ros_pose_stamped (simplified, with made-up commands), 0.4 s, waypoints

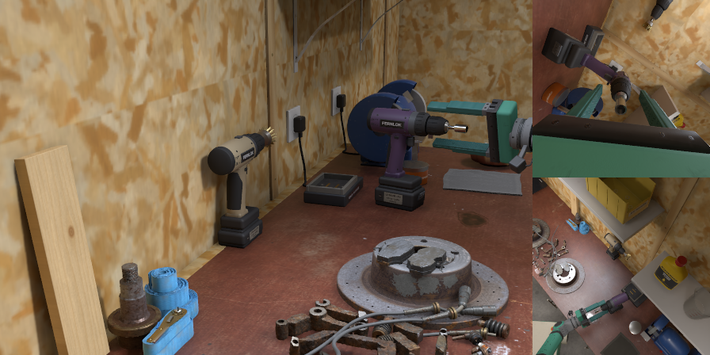R 133 -596 1099, 52 -86 0, 36 22 91, 86. Camera 960 485 1375, -35 -89 -28, -93 37 -3
pose: {position: {x: 0.1326, y: -0.5956, z: 1.0994}, orientation: {x: 0.624, y: 0.332, z: 0.037, w: 0.706}}
gripper: {position: 0.0864}

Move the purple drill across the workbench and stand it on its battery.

pose: {position: {x: 0.1080, y: -0.6657, z: 1.1047}, orientation: {x: 0.715, y: 0.285, z: 0.152, w: 0.620}}
